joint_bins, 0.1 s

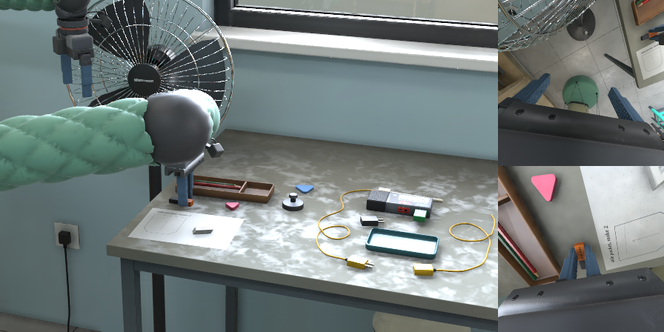R joints 104 34 -111 102 -82 74 -64, 776 -94 15, 0 0 -100, -78 -62 0, 15. L joints 108 46 -87 120 108 -97 75, 626 139 240, 0 0 -100, 0 -100 0, 110. Torso joints 468. Camera -4 -1600 776, 49 79 -37, 85 -53 1

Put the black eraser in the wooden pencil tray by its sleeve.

131 128 127 127 131 128 127 0 128 128 128 128 128 128 128 255 129
